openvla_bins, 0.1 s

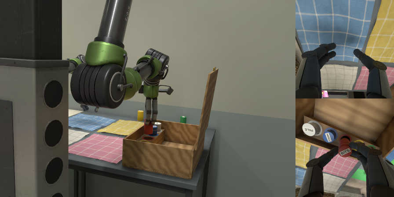R 6 80 1030, -5 98 18, 15 18 -97, 25, tips 0 -23 145, 12 19 147, -12 21 147. L -294 51 1388, -5 98 18, 93 11 -35, 44, tips 0 31 146, 12 -30 147, -12 -30 147. Base. Camera 1200, 5 -98 -18

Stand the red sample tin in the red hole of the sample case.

128 129 128 128 128 128 22 128 128 128 128 128 128 128 128 128 128 128 128 128 128 128 89 128 128 128 128 128 128 128 128 128 128 128 128
